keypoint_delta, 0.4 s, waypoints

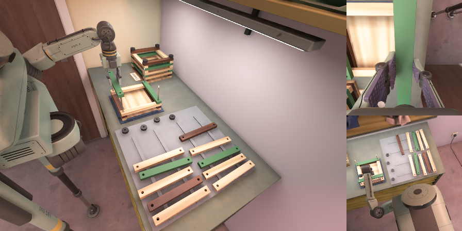R -265 485 733, -1 100 0, -87 0 -49, 29. Base. Camera 674, 7 69 72, 100 -10 0

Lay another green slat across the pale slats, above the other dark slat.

R499565501493499493511499503 B500500500
